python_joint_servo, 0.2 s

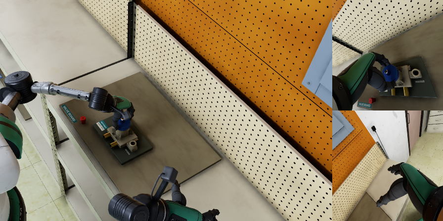R joints 105 47 -53 99 -109 92 -64, 550 -150 433, 44 70 -56, 70 -66 -28, 96, tips 15 -12 123, 21 106 124, 4 106 125, -13 107 122, -28 104 102. L joints 35 73 -20 124 46 -99 75, 454 377 113, 1 -1 -100, -72 -69 0, 51, tips 16 -12 124, 24 -78 125, 7 -78 125, -10 -43 56, -22 -42 51. Torso joints 284. Base. Camera 321 -584 1261, 20 64 -74, 98 -20 8
right.servo_j([1.824, 0.816, -0.920, 1.734, -1.905, 1.605, -1.110])
right.gripper.move(0.096)
right.move_thumb(0.015, -0.012, 0.123)
right.move_index(0.021, 0.106, 0.124)
right.move_middle(0.004, 0.106, 0.125)
right.move_ring(-0.013, 0.107, 0.122)
right.move_little(-0.028, 0.104, 0.102)
left.servo_j([0.617, 1.271, -0.356, 2.159, 0.805, -1.736, 1.308])
left.gripper.move(0.051)
left.move_thumb(0.016, -0.012, 0.124)
left.move_index(0.024, -0.078, 0.125)
left.move_middle(0.007, -0.078, 0.125)
left.move_ring(-0.010, -0.043, 0.056)
left.move_little(-0.022, -0.042, 0.051)
torso.move(0.284)
base.move(0.000, 0.000, 0.000)

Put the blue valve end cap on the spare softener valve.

left.servo_j([0.599, 1.277, -0.357, 2.160, 0.799, -1.720, 1.317])
left.gripper.move(0.036)
left.move_thumb(0.016, -0.027, 0.122)
left.move_index(0.024, -0.070, 0.124)
left.move_middle(0.006, -0.070, 0.123)
left.move_little(-0.021, -0.042, 0.051)
